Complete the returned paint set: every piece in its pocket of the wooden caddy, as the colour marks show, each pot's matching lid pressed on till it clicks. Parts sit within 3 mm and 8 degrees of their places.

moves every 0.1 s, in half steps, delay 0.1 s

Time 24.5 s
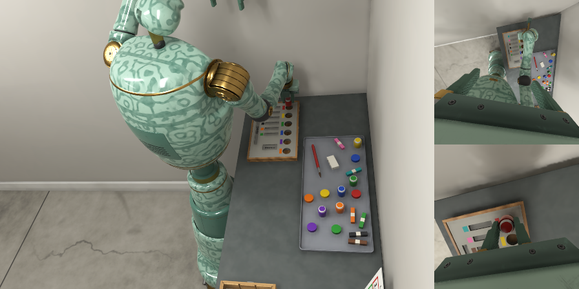C546 R507834616503598517599500485030e476770540 L463692597500600500584500446110e394649615

hold
R500500498
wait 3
R501510496500500498500
R501520492
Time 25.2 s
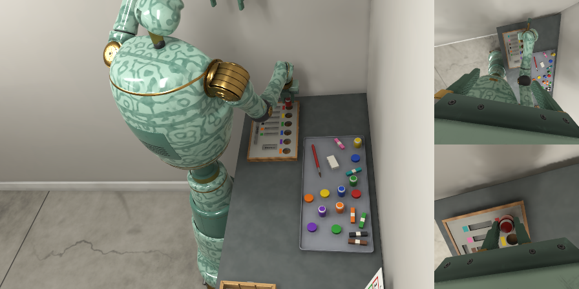C546 R506834616503598517599499484030e476770540 L463692597500600500584500446110e394649615

R499522494
R500518498
R500516500
R500516500
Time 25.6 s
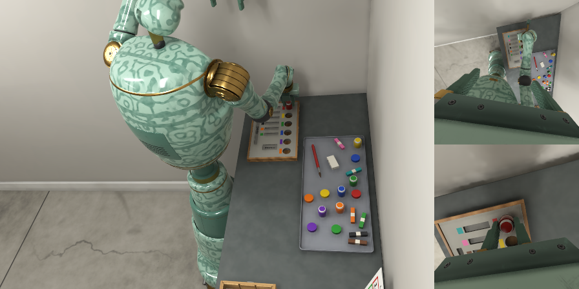C546 R507839615504598517599499485030e477770540 L463692596500600500584500446110e394649615

R500510498
R500506498
hold
hold
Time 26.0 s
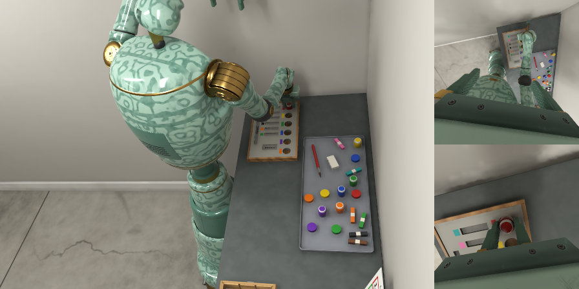C546 R507841615504598517599499485030e478770540 L463692596500600500584500446110e394649615

hold
R498500500500500500510
R498500500500500500509
hold
hold
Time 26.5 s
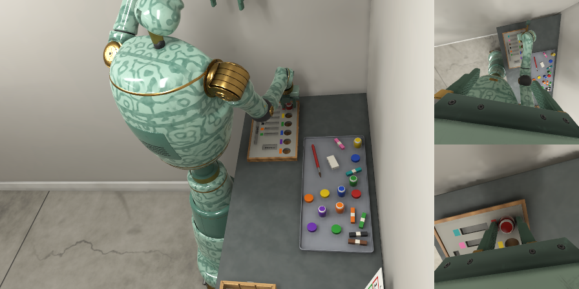C546 R507841615504598517599499485040e477770540 L463692597500600500584500446110e394649615

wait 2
R500492500
R500484500
R500474500
R503468496
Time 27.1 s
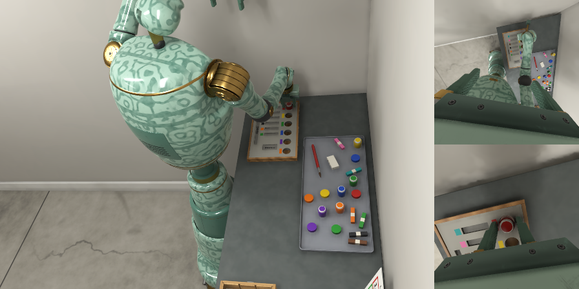C546 R507840615504598517599499485039e477770540 L463692597500600500584500446110e394649615

R513468486500504500500
R524472472500510498504
R541480455502518498500
R556484439504524499500
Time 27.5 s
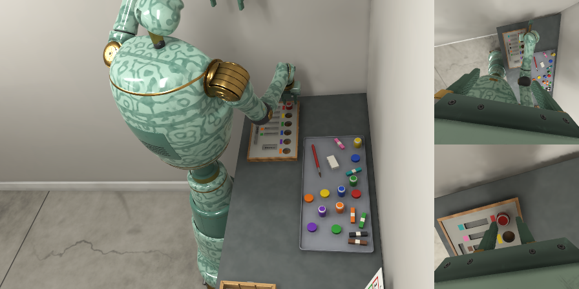C546 R509833612505598517598498481039e476772537 L463692597500600500584500446110e394649615

R569488423504530499500
R575490416504532499500
R580494411504534499500
R580496409504534499500
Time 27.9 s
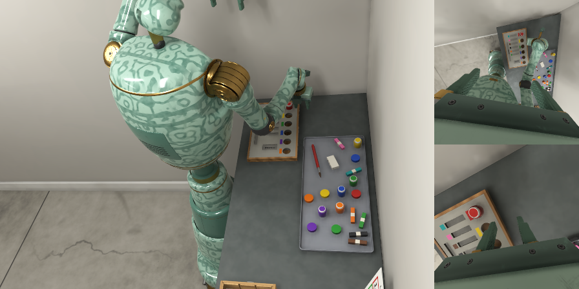C546 R521831600509598519594498465043e477776526 L463692597500600500584500446110e394649615

R580498411505534497500
R580498411505534497500
R582500410505534497500
R580502411503534496500
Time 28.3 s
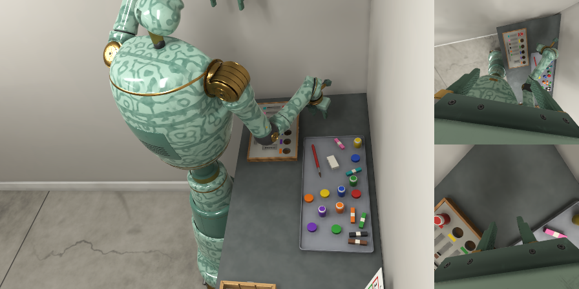C546 R537830581515597520582499443043e480777515 L463692597500600500584500446110e394649615

R580504411503534494500
R578504411503532494500
R573504416503530496500
R563506426503528496500
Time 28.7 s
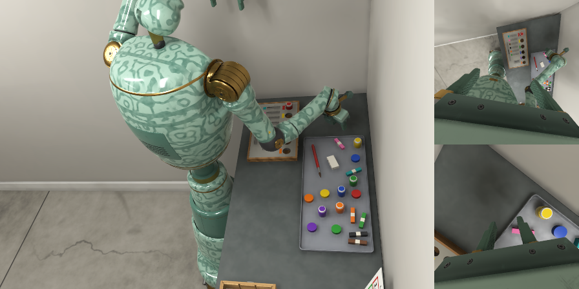C546 R556831560523596518563500423043e484777507 L463692597500600500584500446110e394649615

R549508442503522496500
R539508454501516496500
R526508472500510498500
R515510485500506498500
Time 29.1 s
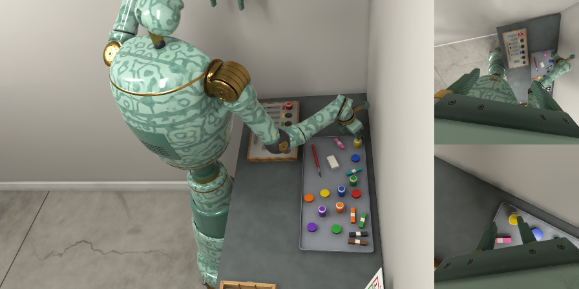C546 R568832547528595516550500413043e489775503 L463692596500600500584500446110e394649615

R505510493
R500508498
R498504500
hold
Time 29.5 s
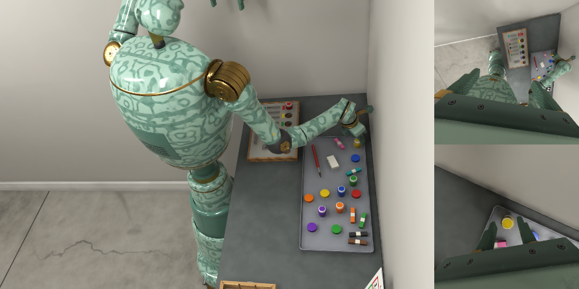C546 R570834545529595516547500412043e490775502 L463692596500600500584500446110e394649615

R500500500500502500500
hold
hold
hold
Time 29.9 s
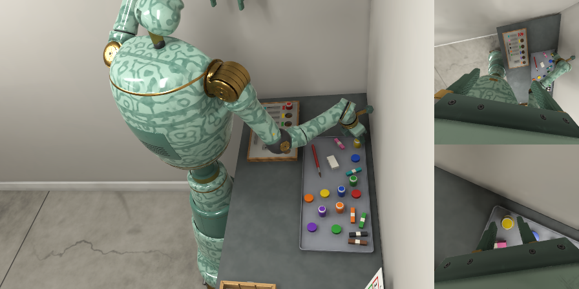C546 R570835545529594515547500412043e490775502 L463692596500600500584500446110e394649615

R500508500
R500518500
R502522500
R502520498
R500516498
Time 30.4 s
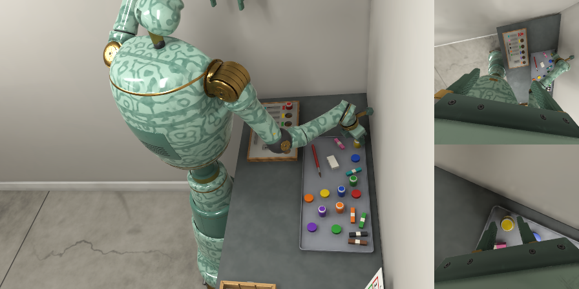C546 R570837545529595515547500412043e490775503 L463692596500600500584500446110e394649615

R498512500
R498506500
hold
R500500500
